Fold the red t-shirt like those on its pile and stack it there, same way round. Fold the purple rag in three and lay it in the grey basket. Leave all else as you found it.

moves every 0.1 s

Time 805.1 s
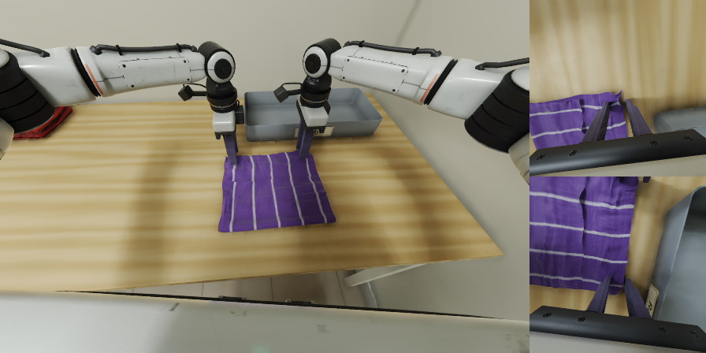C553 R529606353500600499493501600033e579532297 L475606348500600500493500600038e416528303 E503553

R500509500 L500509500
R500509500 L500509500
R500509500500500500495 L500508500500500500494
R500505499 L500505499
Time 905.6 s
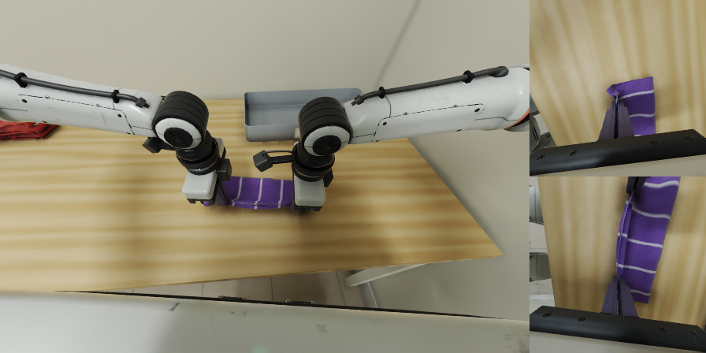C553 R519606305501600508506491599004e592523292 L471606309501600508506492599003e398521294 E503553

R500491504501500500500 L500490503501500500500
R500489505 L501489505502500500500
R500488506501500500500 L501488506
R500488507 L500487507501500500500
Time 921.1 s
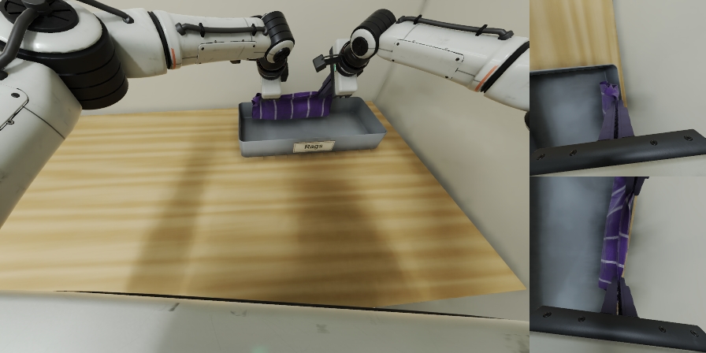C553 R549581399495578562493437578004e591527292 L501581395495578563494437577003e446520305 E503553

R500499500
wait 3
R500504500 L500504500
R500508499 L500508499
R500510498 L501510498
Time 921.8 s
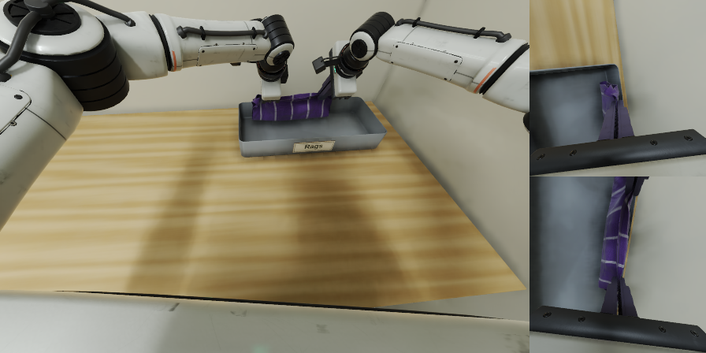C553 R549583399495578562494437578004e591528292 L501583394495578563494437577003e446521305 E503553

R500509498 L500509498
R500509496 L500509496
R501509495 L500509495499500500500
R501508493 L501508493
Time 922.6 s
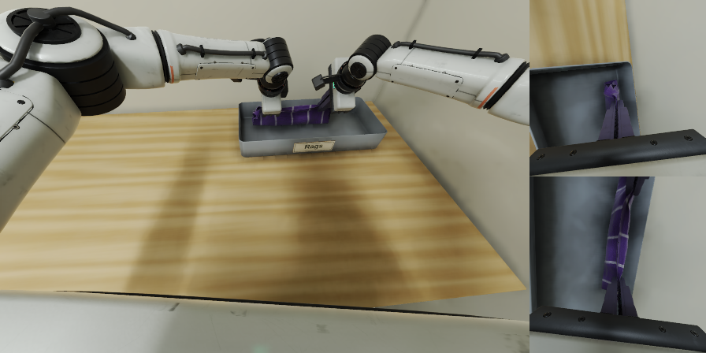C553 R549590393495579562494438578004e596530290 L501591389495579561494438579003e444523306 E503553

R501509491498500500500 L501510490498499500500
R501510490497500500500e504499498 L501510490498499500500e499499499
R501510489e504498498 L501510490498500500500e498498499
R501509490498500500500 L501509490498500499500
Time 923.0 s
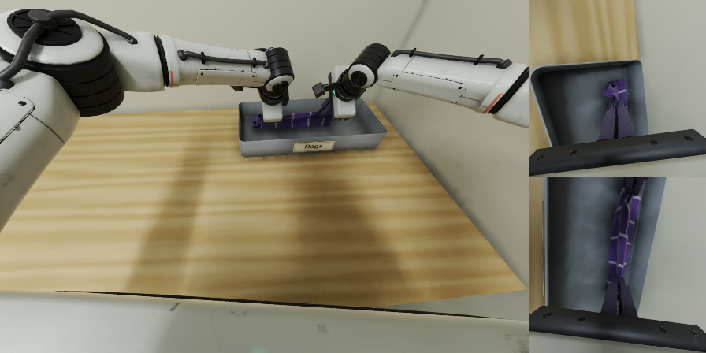C553 R550595388495581559494441580004e598530289 L502595384495581559493441580003e443523306 E503553

R501509491497500500500 L501509490497500499500
R500510491497499500500 L501509491497500500500
R501509491497500499500 L501509491497500500500
R501509492496500499500 L501509491496500500500
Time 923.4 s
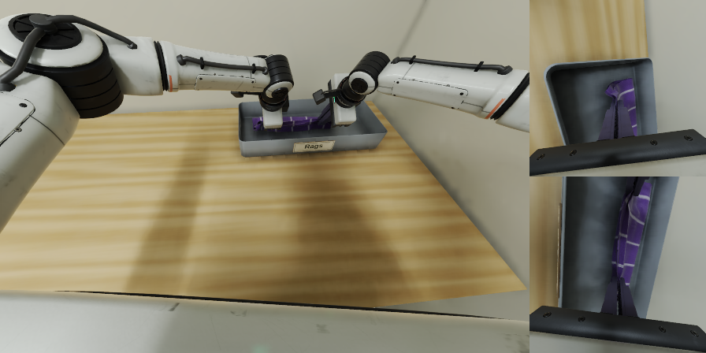C553 R550599384495583555493445583004e599531289 L502599380495583555493444583003e442524306 E503553

R500509492496500500500 L501509492496500500500
R500508493496500500500 L501508493496500500500
R501507494497500500500 L501507494496500499500
R500506495497500499500 L500506496497500499500
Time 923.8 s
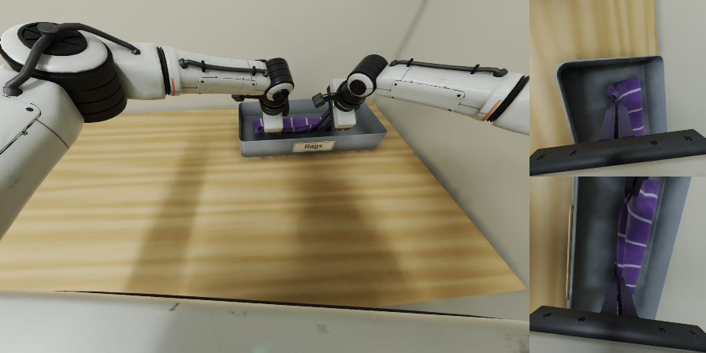C553 R550602381496586550493449586004e599532289 L502602377496587550493450586003e443526306 E503553

R501505496497500499500 L500505497497500500500
R500504497497500500500 L500505497497500500500
R500504498497500500500 L501504497497500500500
R500503498497500500500 L500503498497500500500
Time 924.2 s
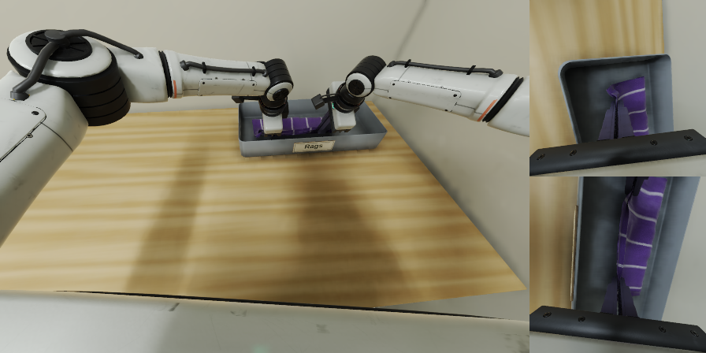C553 R550604380496589546493454588004e598533290 L502605376496589546493454588003e443527306 E503553

R500502498497500500500 L500502498497500499500
L500501499
hold
hold
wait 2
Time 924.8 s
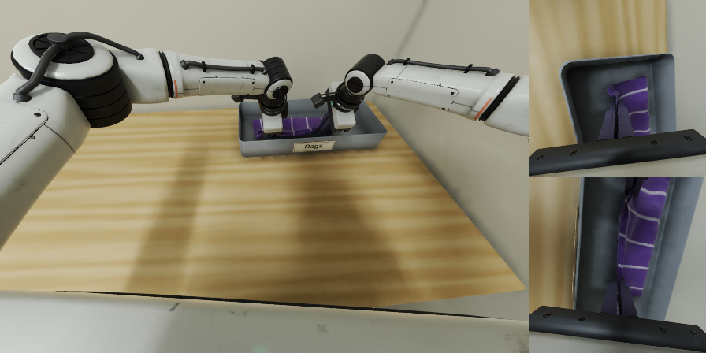C553 R550605379496590544493456590004e597533290 L502605375497590544492456590003e443528306 E503553

R501501500497500499512 L500500500497500500513
R501501499494500499521 L500500499494500500522
R500500498493500499500 L500501497493500500500
R500499497492500499530 L500501496492500499531
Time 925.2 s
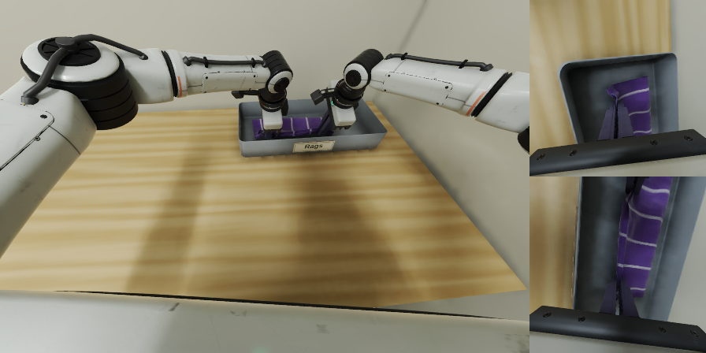C553 R550605379497593537492463592018e594533292 L502605375497593537493463592010e445529306 E503553

R500499497492500499500 L501499496492500499500
R500499496492500499505 L501499496492500499508
R500499495493500500500 L501499496494500500500
R500499496495500500505 L500500496495500500505
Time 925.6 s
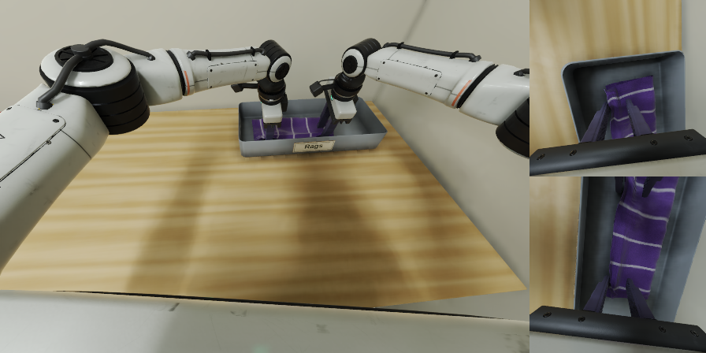C553 R550605377498597526492474596039e588533294 L503605373498596526492474596039e448531306 E503553

R500499497496500500500 L500499497495500499500
R501499498496500499500 L500498498496500499500
R500497499497500499500 L500497499497500500500
R500494500 L500494499
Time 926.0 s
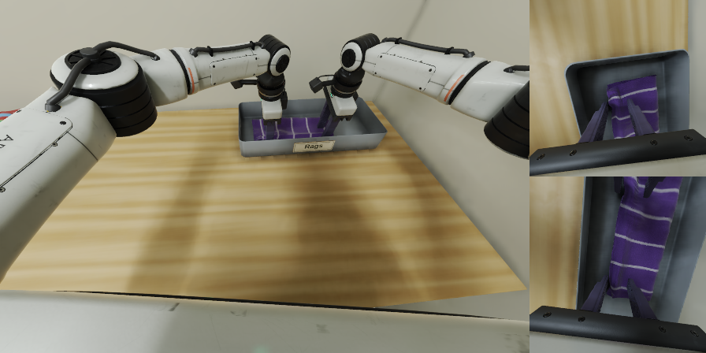C553 R550604376498598521492479597044e585533295 L503604372499598521492479598044e451531306 E503553

R500491500499500500500 L500491500499500500500
R500490500 L500490501
R500489501499500500500 L500490500
R500489501 L500490500
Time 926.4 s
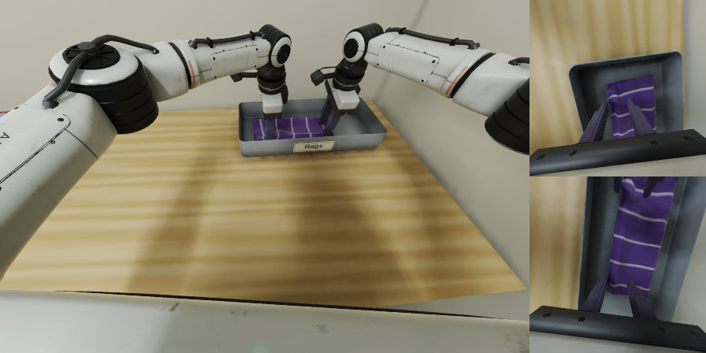C553 R551600376498598519492481598044e584531296 L503600372499598519492481598044e451529305 E503553

R499489500 L500489501
R500489500 L500488501
R501488501e498490500 L500487501
R500488501 L500488501
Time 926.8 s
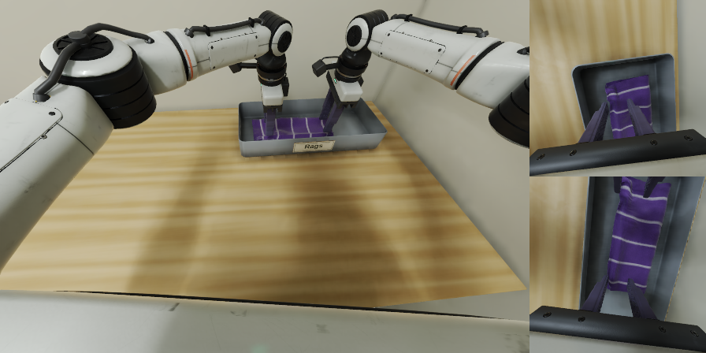C553 R550595376498598519492481598044e583528296 L503595372499598519492481598044e452527305 E503553

R500493501 L500493501
hold
hold
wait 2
R500500500
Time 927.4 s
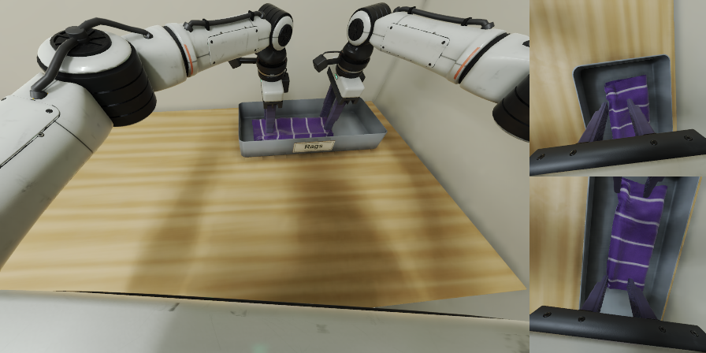C553 R550593377498598519492481598044e583527296 L503593373499598519492481598044e452526305 E503553

R502501502500500500492 L497501500499500500492
R507504505 L491504501e494499501
R509506508500500500485 L487506502500500500484e488498502
R509507508 L488506501500500500500
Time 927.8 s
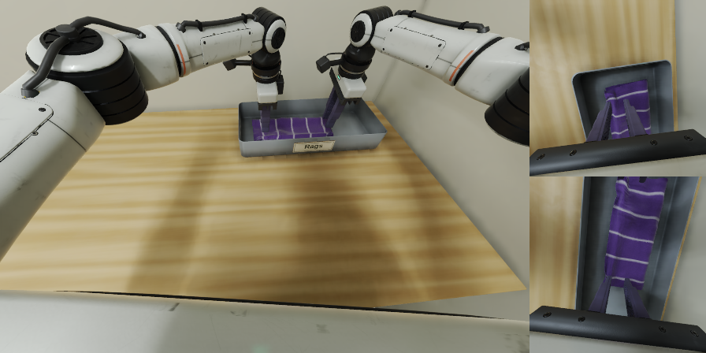C553 R553595379498598519492481598029e582528296 L499595373498598519492481598028e449526305 E503553

R508507506499500500491 L490506500499500500492
R508508505 L491507500
R506507504500500499493 L493507500499500500493
R505507502500500499500 L494507499
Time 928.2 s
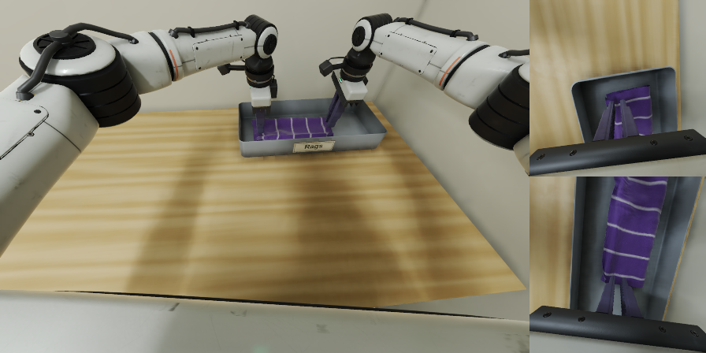C553 R556598381499598518492482598013e579530297 L495598373498598517492483598013e446527306 E503553

R504508501 L496507499
R503509500 L497508499
R503509499 L498508498
R503508498 L499508496
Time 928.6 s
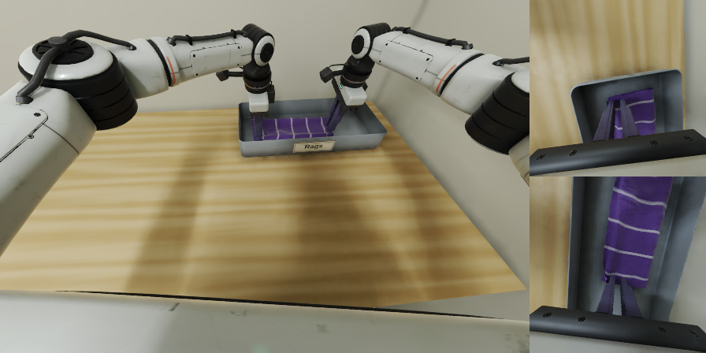C553 R558602381499598517492483598013e580532297 L494601372498598517492483598013e444529306 E503553

R501507497 L499507496
R500506495 L500507495
R501506492 L500507494
R502505489 L500506494
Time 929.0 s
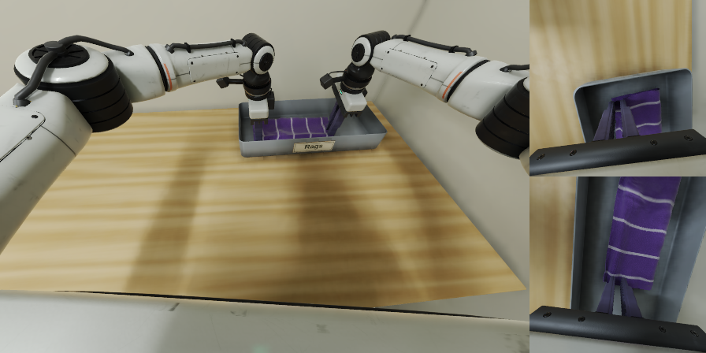C553 R558605378499598518492482598013e583533296 L494604370498598517492483598013e441530307 E503553

R501504489 L500505495
R500503491 L500504496
R500502493 L500503497
hold
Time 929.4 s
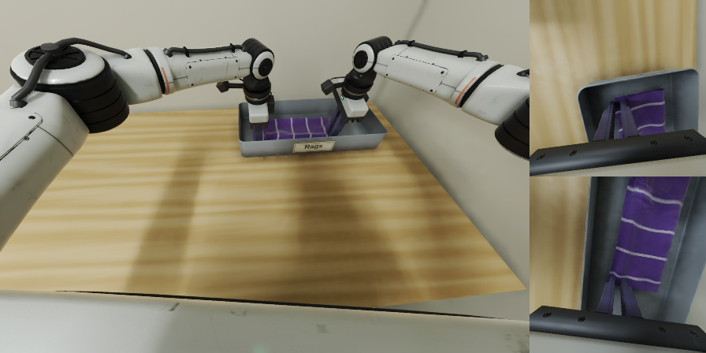C553 R558606375499598518492482598013e589533294 L494606368498598517492483598013e440530307 E503553

R500500499 L500501500
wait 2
R500500500
hold
R500499500 L500498500
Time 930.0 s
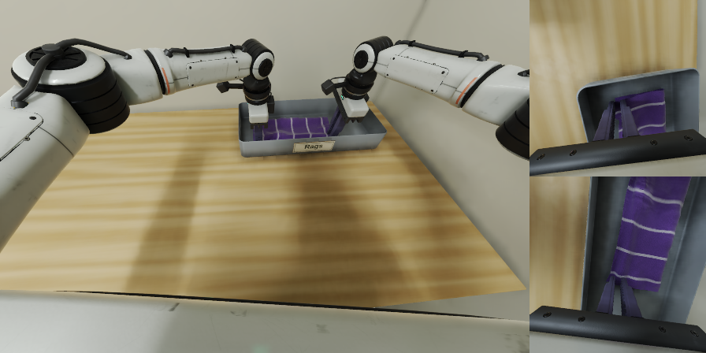C553 R558606374499598517492483598013e589533294 L494606368498599517492483598013e440531307 E503553

R500495500 L500495500
R500491500 L500492500
R500490500 L500490500
R500489500500500500504 L500487500500500500504
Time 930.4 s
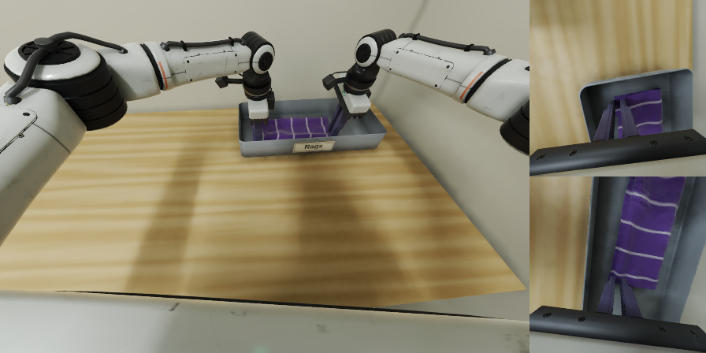C553 R558602374499598517492482598013e589532294 L494602368498598517492483598013e440529306 E503553

R500486500 L500485501501500500500e499490499
R500482500501500500508 L500483501501500500508e500488499
R500480501 L500481501501500500500e500489499
R500479501501500501505 L500479501501500500504e499489498
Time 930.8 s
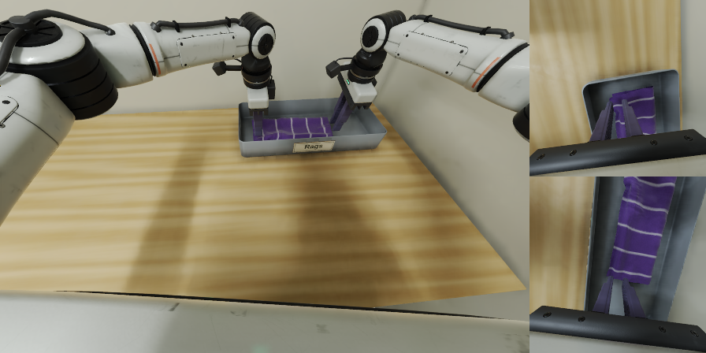C553 R558594375499598519492481598026e590529293 L494594369499598519492481598025e439525306 E503553

R499479501501500501500e501488498 L500478501501500500500
R499479500501500500504 L500478501501500500505
R499479500501500500500 L500479501501500500500
R499481499501500500513 L499482500501500500513
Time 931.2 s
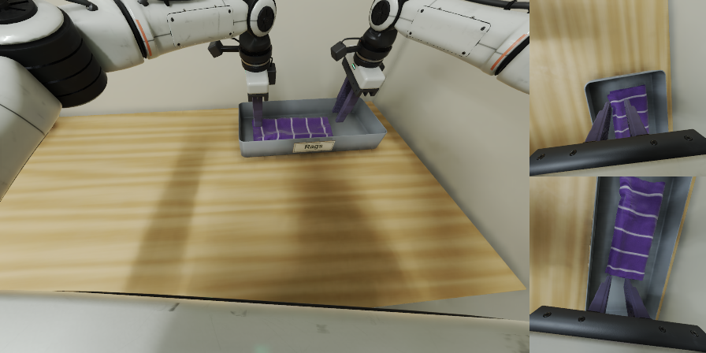C553 R558586375498598520492480598030e590524293 L494586369499598520492480598030e439520305 E503553

R499483498502500500500 L499483498501500500500
R499484495502500500514 L499484495502500500513
R498484491 L499485491
R497485488501500500513 L499485488501500501514
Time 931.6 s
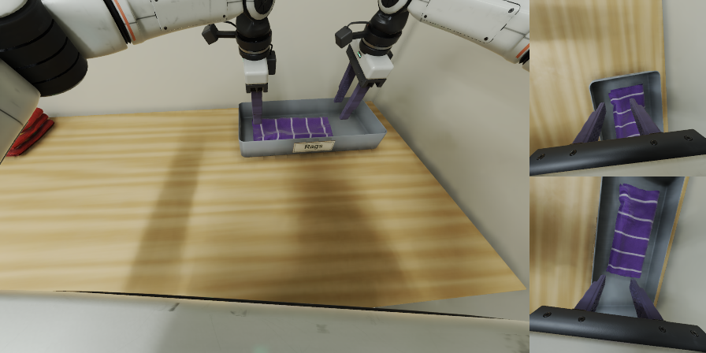C553 R557578372498597523492477597067e593521291 L493578366498597523492477597067e436516304 E503553

R498486487 L498486487501500501500
R499490489501500500500 L499489489501500500500
R499495495 L499495495
R499499499
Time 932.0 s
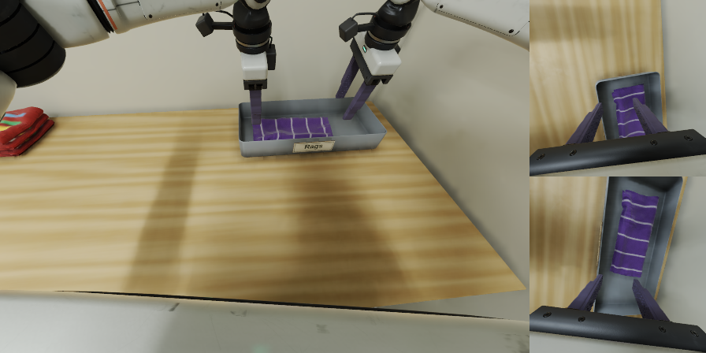C553 R557574368498597524492476597070e597518288 L493574363498597524492476597070e433513303 E503553

hold
L500500500500500500500
L500500499
R500500499500500500510 L500500498500500500510
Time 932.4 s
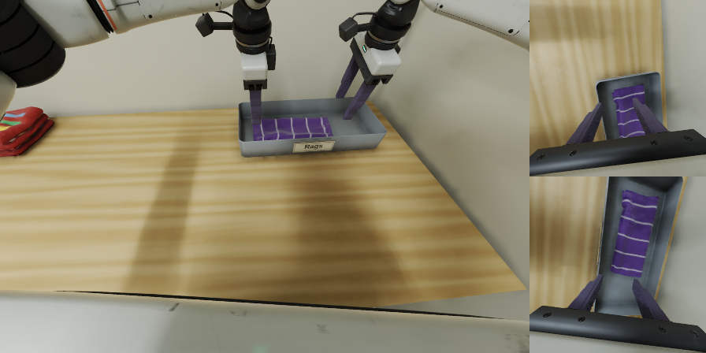C553 R556574368498597524492476597070e596518288 L493574362498597524492476597070e433513303 E503553

R498498491499500500500e503495497 L499497492499500500500
R496495483498500500520e506493495 L498494484498500500520e493492497
R495493479497500500500e507494494 L497493479497500500500
R495494478497500500515 L497495478497500500510
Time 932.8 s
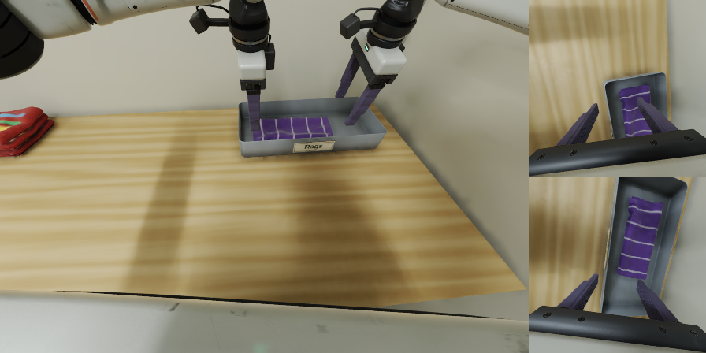C553 R555572361498598521492479597099e599516286 L492572355498598521492479597099e430510302 E503553

R496496477496500500500 L497496477497500499500
R495496476497500500511 L496496476497500500510
R495497475497500499500 L495497475496500500500
R495498475497500500503 L495499475496500500503
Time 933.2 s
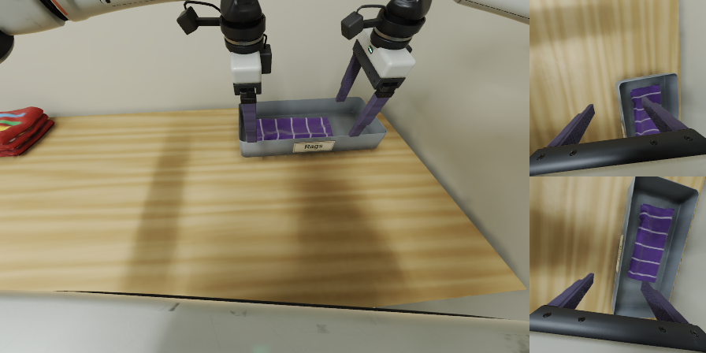C553 R553571350499599517492483598114e602515283 L490571345499599517492483598113e424509301 E503553

R494499474496500500500 L494500474497500500500e487495495
R494500473496500500504 L494500473497500500504
R494501472497500500500e507496493 L493499473497500500500
R494501472497500500504e507495493 L493500472496500500504
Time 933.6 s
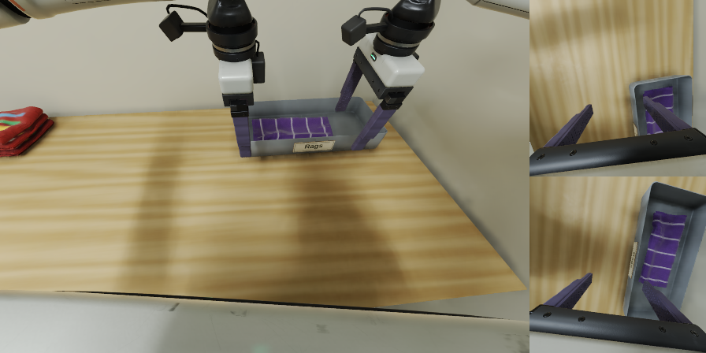C553 R550570338499599513492487599122e606514280 L487570333499599513492487599121e418507299 E503553

R494500471497500500500 L492501470
R493501470497500500503 L491501470497500499503
R493501469497500499500 L491501469496500499500
R493501469496500499504 L491501469496500500504
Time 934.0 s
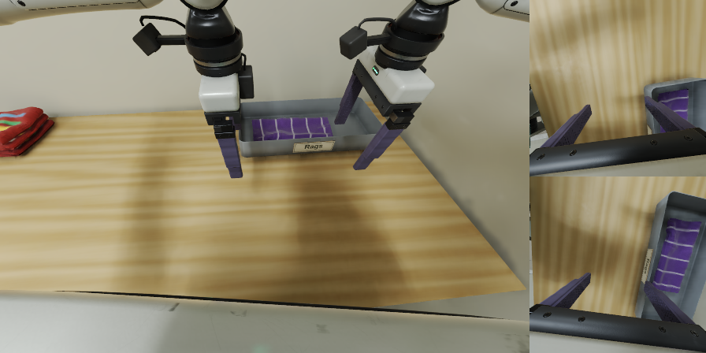C553 R547571325500600509492491599128e609513278 L483571319500600508492492599128e411507296 E503553

R494502468496500500500 L490502467497500500500e487496492
R494503469497500500500 L490502469497500500500
R496501480e503497496 L493502481
Re501497498 L497501494
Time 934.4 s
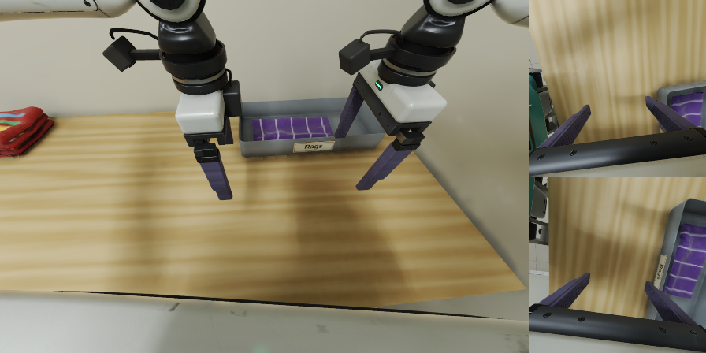C553 R545571314500600506492494599128e611513276 L480572309500600506492494599128e406506294 E503553

hold
hold
hold
hold
E508497
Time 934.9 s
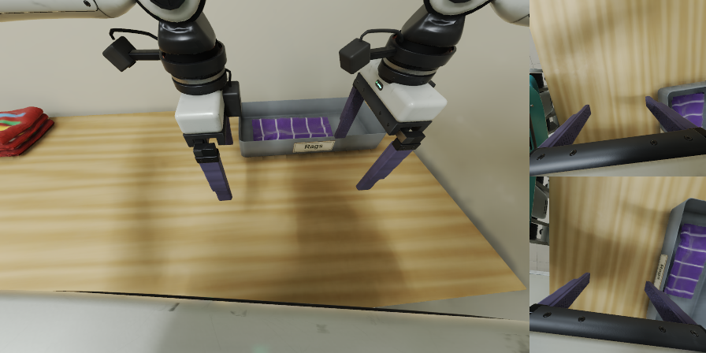C553 R545572314500600505492495600128e611513275 L480572309500600505492495600128e406506294 E503553

E531487
E564474
E596461
E618453
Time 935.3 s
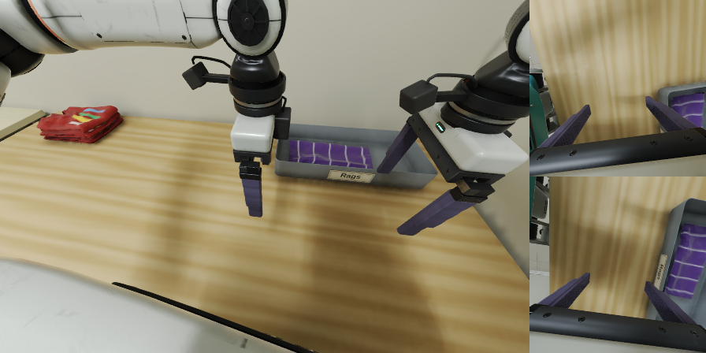C546 R567574297501600505521495598128e619515240 L503574310501600505520495598128e427509316 E519546

E624450
E613455
E585466
E550480
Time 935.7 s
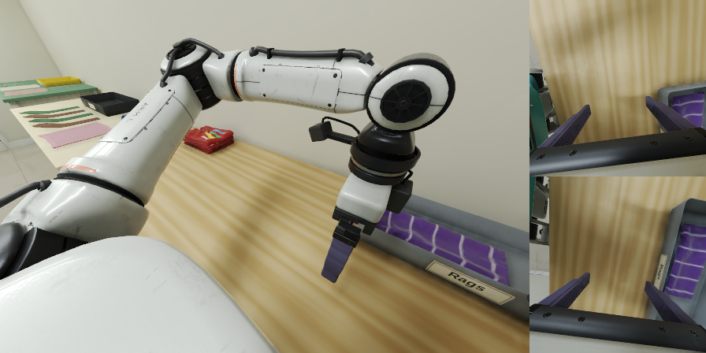C536 R590578258504600504562495578128e611519184 L538578298503600504562495578128e473513337 E546535

hold
hold
hold
hold
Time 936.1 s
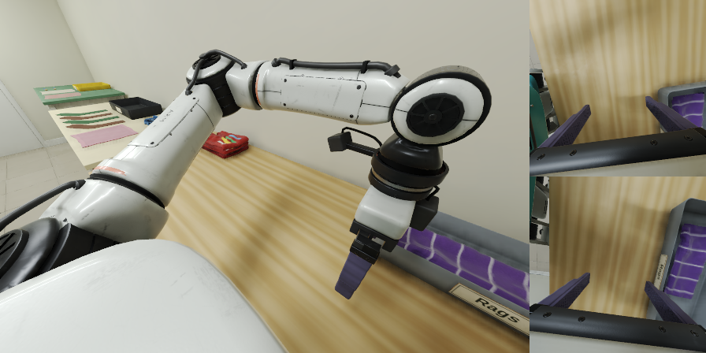C535 R591578253504600504566495575128e609519179 L542579296504600504566495575128e479513338 E549534

hold
hold
hold
hold
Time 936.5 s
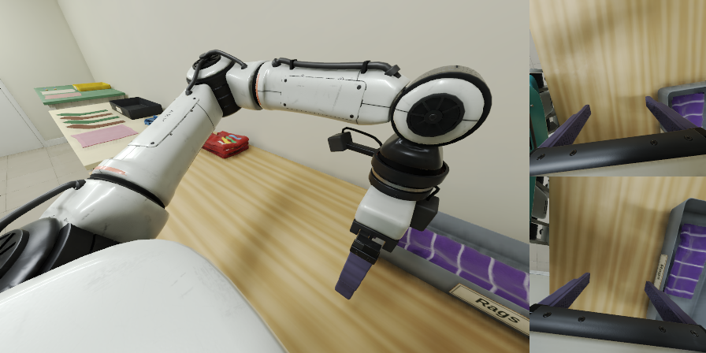C535 R591578253504600504566495575128e609519179 L542579296504600504566495575128e479513338 E549534

hold
hold
hold
hold
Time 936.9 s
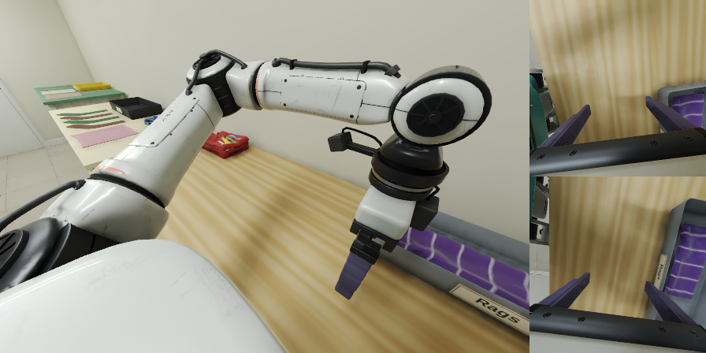C535 R591578253504600504566495575128e609519179 L542579296504600504566495575128e479513338 E549534

done
